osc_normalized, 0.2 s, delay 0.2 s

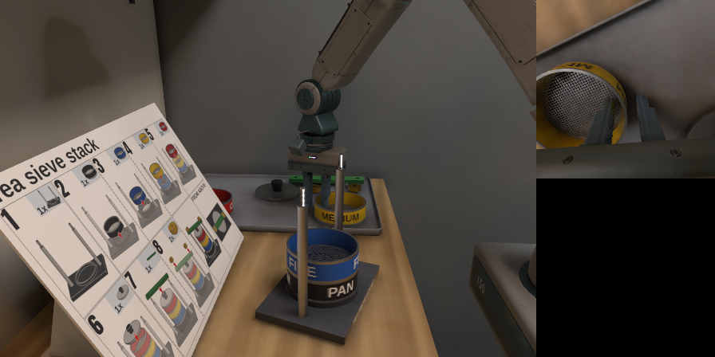R 433 -304 31, 0 0 -100, 95 -31 0, 24. Base. Camera 406 553 397, 14 -93 -34, -99 -14 -3

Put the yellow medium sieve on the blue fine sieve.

[0.003, 0.006, 0.037, 0.000, 0.000, 0.000, 0.99, 0.000, 0.000, 0.000]
